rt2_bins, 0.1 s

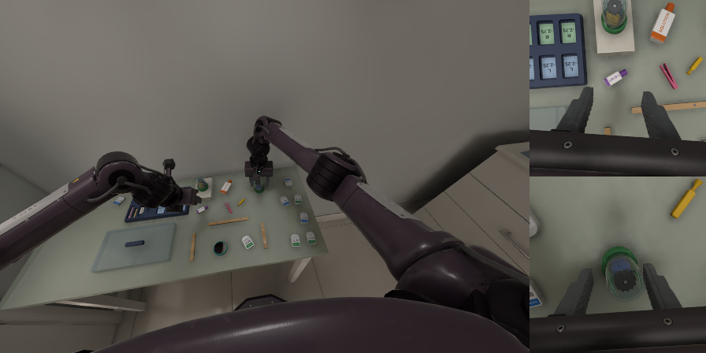R 609 -61 48, 0 0 -100, 13 99 0, 56. L 499 197 142, 43 -7 -90, -15 -99 0, 54. Base. Head -9 50. Camera 133 -10 667, 63 -10 -77, -15 -99 0

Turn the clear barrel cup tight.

0 128 128 128 128 128 128 126 128 128 128 128 128 128 130 128 128 128 128 128
